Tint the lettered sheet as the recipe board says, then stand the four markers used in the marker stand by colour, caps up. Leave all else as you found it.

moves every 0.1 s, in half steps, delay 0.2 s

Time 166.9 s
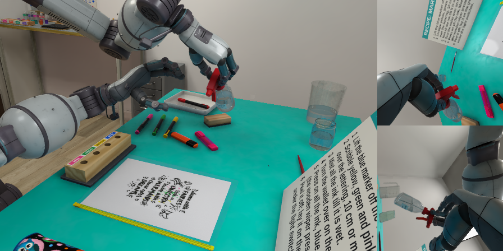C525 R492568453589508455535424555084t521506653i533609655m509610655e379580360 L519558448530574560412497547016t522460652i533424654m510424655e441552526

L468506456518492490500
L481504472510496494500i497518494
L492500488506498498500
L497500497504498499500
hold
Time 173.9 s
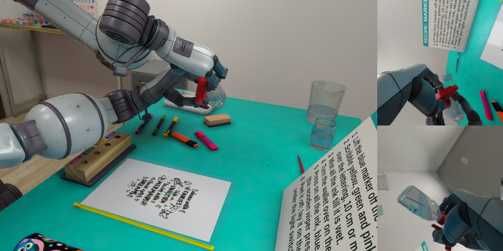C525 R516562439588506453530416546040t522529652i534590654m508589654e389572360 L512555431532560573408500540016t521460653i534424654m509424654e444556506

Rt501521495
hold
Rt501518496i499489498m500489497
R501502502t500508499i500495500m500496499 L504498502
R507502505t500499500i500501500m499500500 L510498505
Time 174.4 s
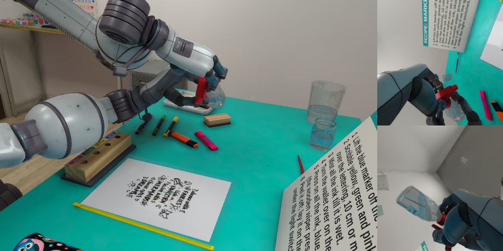C525 R516562439588506453530416546040t522528653i534589654m509588654e389572360 L512555431531560573408500540016t522460653i534424654m509424654e444556506

R515500508m500500499 L518498508
R520498512t501503499i499499499m500499499 L522498510
R520498512t501505499i499498499m500499499 L522498510
R519500510t501504500i499499500m500500499 L518500508
R514500507t501501500i500503500m500505500 L514498507
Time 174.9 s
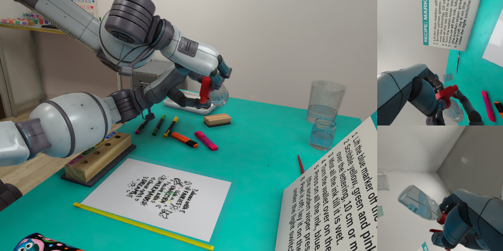C525 R520562440588506453530416546052t522520653i534593654m508592654e391571364 L516555433532560573408500539016t522460653i534424654m509424654e445555507

R507500505t500498500i500507500m501509500 L508498503
R503498503t500497500i500507500m501509500 L504498502
Rt500496500m501507500
Ri500501500m500501500
Ri500499500m500498500
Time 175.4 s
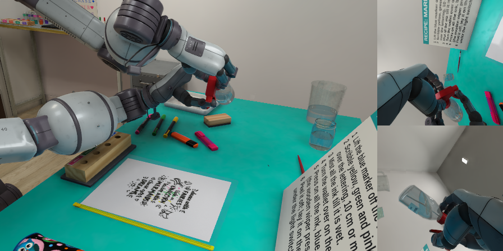C525 R523562442588506453530416546063t521517653i534601654m509601654e392570365 L519555434532560573408500540016t521460653i534424654m509424654e445555508

hold
hold
Rt500503500i500497500m500498500
Rt500507500i500494500m500495500
Rt500510500i500491500m500492500
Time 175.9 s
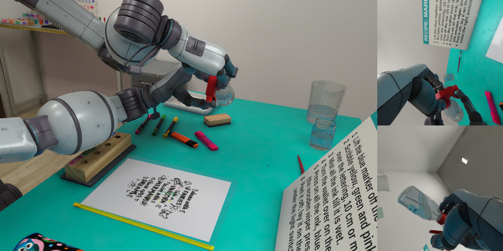C525 R522562442588506453530416546064t522516653i534600654m509600654e392570365 L519555434532560573408500540016t521460653i534424654m509424654e445555508

Rt500499500i500490500m500490500
R500500500i500501500
Rt500509499i499498499m500499499
Rt502522497i499495499m500497498
Rt502530495i499488498m499492497
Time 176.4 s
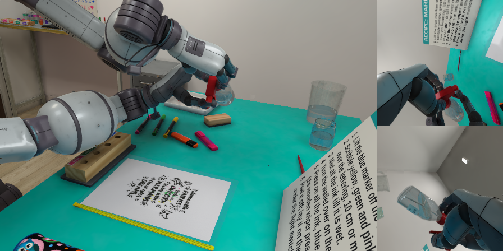C525 R523562442588506453530416546056t521516653i534594655m509592655e392570365 L518555434532560573408500540016t521460653i534424654m509424654e445555508

Rt502525495m499490497
Rt501522496i499484498m499486497
Rt501519496i498484498m500486497
Rt501520495i498484497m500486497
Rt501521495m500487497
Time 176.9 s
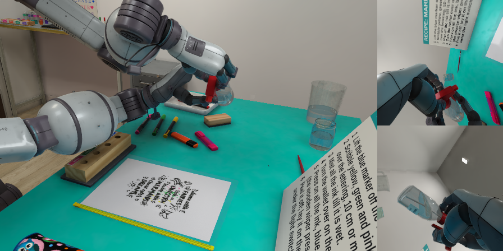C525 R523562442588506453530416546040t522530652i534590654m508590654e393570365 L518555434532560573408500540016t522460653i534424654m509424654e445555508

hold
Rt501513497i499491498m500492498
R500500503t500502500i500499500m500499500 L503498503
R501500507t500499500i500501500m500501500 L504498507
R503500510 L503498510
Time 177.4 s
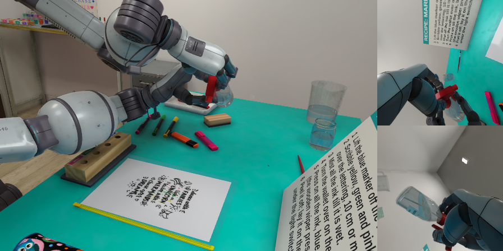C525 R523562442588506453530416546041t522528653i534589654m509589654e393570366 L518555434532560573408500540016t522460653i534424654m509424654e445555508

R503500513t501505499i499498500m500499499 L502500512
R503500513t501505499i499498500m500499499e509494508 L502500512
R502500512t501503499i499501499m500502499 L502500509
R504498507t501499499i499505499m500507499 L502498506
R501498504t500496500i500506499m501509500
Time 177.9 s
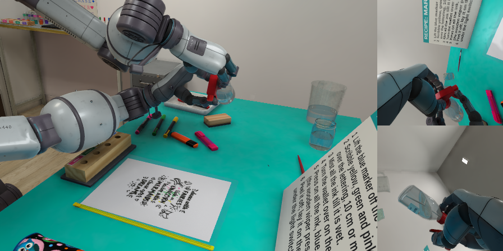C525 R523562444588506453530416546053t521521653i534595655m508593654e394570368 L520555437532560573408500540016t522460653i534424654m509424654e445555510

Ri500505500m501509500
Rt500496500i500502500m500503500
Rt500498500i500499500m500498500
Rt500499500 L500500500
hold
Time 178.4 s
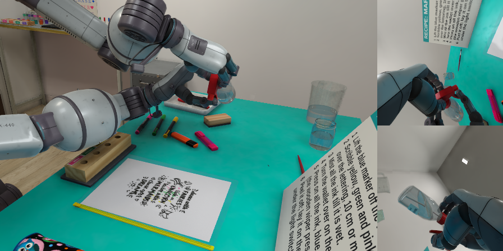C525 R524562445588506453530416546065t521516653i534601654m509603654e394569368 L520554438532560573408500540016t521460653i534424654m509424654e445555511

Rt500504500i500498500
Rt500507500i500494500m500496500
Rt500510500i500491500m500492500
Rt500499500i500489500m500490500
Ri500501500m500489500
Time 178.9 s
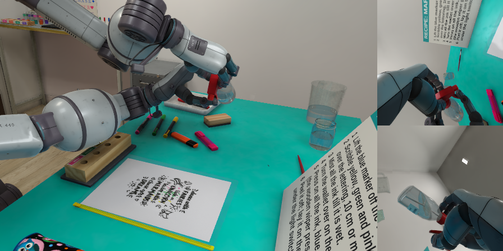C525 R524562445588506453530416546058t522519653i534596654m509598654e394569368 L520555438532560573408500540016t521460653i534424654m509424654e445555511

Rt501508500i499499500m500499500
Rt502521497i499496499m500498498
Rt503530495i499489498m499494497
Rt502526495i499487498m499490497
Rt501522496i499484498m499487497
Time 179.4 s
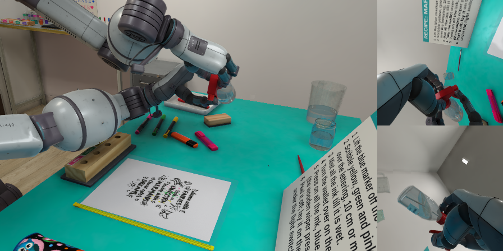C525 R524562445588506453530416546050t522523653i533594654m509593654e394569368 L520555438532560573408500540016t521460653i534424654m509424654e445555511

Rt500519496i499484498m500486497
Rt500520496i499484498m500486497 Lt501467487
Rt501521495i498485497
hold
hold
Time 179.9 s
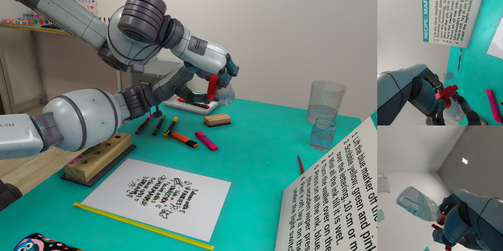C525 R524562445588506453530416546040t522528653i534589655m509589654e394569369 L520555438532560573408500540016t522460653i534424654m509424654e445555511

R493500498t501518496i499489498m500491497 L493498498
R483500496t500507499i500496499m500496499 L486498496
R475500492t500499500i500501500m500501500 L476498494
R469500492 L471498493
R469500495i499499500 L469498492
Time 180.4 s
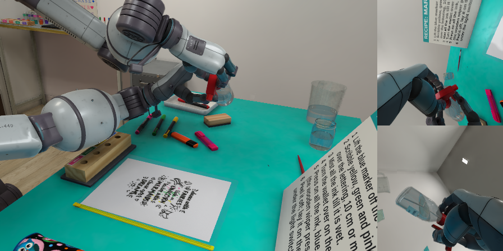C525 R522562445588506453530416546045t522526653i535591655m509590654e393571367 L518555437532561573408500540016t521460653i534424654m509424654e444556511

R474500494t500505500m500499500 L472500492e500500497
R482498497t501504499i500499499m500501499 L482498494
R490500498t501501499i500503499m500505499 L489498496
R494500500t501498499i499507499m500509499
Rt500497500i499507500m501509500
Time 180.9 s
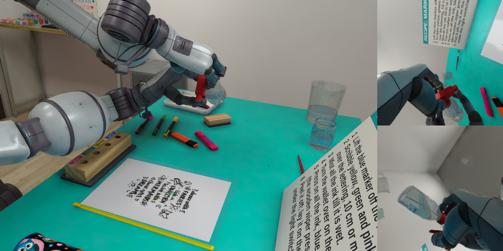C525 R515562443588506453530416546054t521520653i534595655m509594654e389573363 L511554436532560573408500540016t521460653i534424654m509424654e443556510

Rt500496500i499504500
Ri500500501m500499501
Rt500499500i500498500
Rt500501500i501500500m500500501
Rt500505501i500497500m500498500
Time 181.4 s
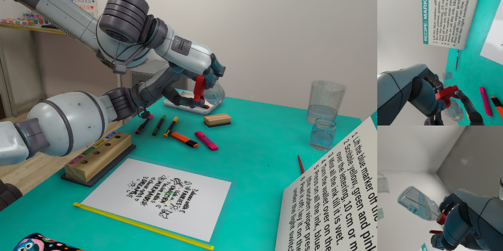C525 R515562443588506453530416546065t521516653i533601655m509602654e389573363 L511555435532560573408500540016t521460653i534424654m509424654e443556510

Rt500509501i500494500m500495500
Rt500511500i500490500m500491500
Rt500498500i500489500m500489500
Rt500500499i500499500m500497500
Rt501512498i499497499m500497498
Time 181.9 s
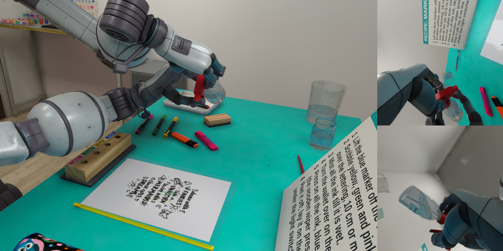C525 R515562443588506453530416546055t521520654i534595655m509595655e389573363 L511554436532560573408500540016t521460653i534424654m509424654e443556510

Rt502525496i499494498m500495497
Rt503529495i499488498m500490497
Rt502524495
Rt501521496i498485498m499486497
Rt500520496i498485498m499486497
